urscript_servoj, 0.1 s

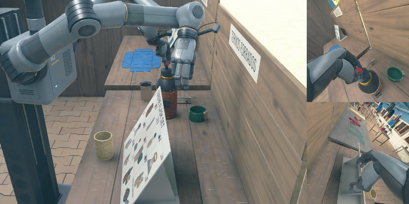R joints 125 31 -116 64 117 -108 144, 639 -140 348, 4 2 -100, -22 -97 -3, 64, tips 16 7 123, 27 87 125, 6 87 125, -13 41 66. L joints 131 67 -121 106 -89 91 -42, 522 224 277, 20 -1 -98, -12 -99 -2, 11, tips 16 -33 123, 25 -60 125, 6 -60 124, -14 -43 56. Torso joints 585. Base. Camera 696 -1082 750, -16 88 -46, 98 17 -1
servoj([2.1755, 0.5481, -2.0218, 1.1206, 2.0495, -1.8824, 2.5077]) # right
rq_move(85) # right
set_thumb([0.016, 0.007, 0.123]) # right
set_index([0.027, 0.087, 0.125]) # right
set_middle([0.006, 0.087, 0.125]) # right
set_ring([-0.013, 0.041, 0.066]) # right
servoj([2.2939, 1.1703, -2.1195, 1.8563, -1.5465, 1.5925, -0.7306]) # left
rq_move(226) # left
set_thumb([0.016, -0.033, 0.123]) # left
set_index([0.025, -0.060, 0.125]) # left
set_middle([0.006, -0.060, 0.124]) # left
set_ring([-0.014, -0.043, 0.056]) # left
set_torso([0.585])
set_base([0.000, 0.000, 0.0000])

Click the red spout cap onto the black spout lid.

rq_move(86) # right
set_index([0.027, 0.087, 0.124]) # right
set_ring([-0.013, 0.040, 0.066]) # right
servoj([2.2890, 1.1712, -2.1214, 1.8590, -1.5510, 1.5879, -0.7273]) # left
rq_move(255) # left
set_thumb([0.021, -0.062, 0.111]) # left
set_index([0.024, -0.043, 0.118]) # left
set_middle([0.006, -0.046, 0.117]) # left
set_ring([-0.013, -0.042, 0.057]) # left
set_base([0.000, 0.000, 0.0003])
